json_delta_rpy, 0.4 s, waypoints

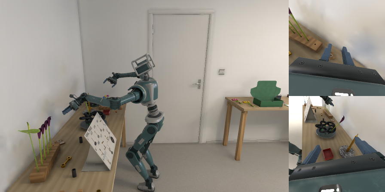R 562 -183 329, 11 93 -34, 93 3 37, 110. L 543 632 263, 59 61 -53, 72 -70 1, 34. Base. Camera -555 1850 837, 30 -91 -28, -95 -31 0

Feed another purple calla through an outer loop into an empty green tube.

{"right": {"position": {"x": 0.8, "y": 0.1, "z": -0.7}}, "left": {"position": {"x": -2.4, "y": 13.9, "z": 2.0}, "rotation": {"roll": -0.8, "pitch": -1.0, "yaw": 1.3}}, "base": {"forward": 0.1, "left": 0.1, "turn_left": 0.0}}
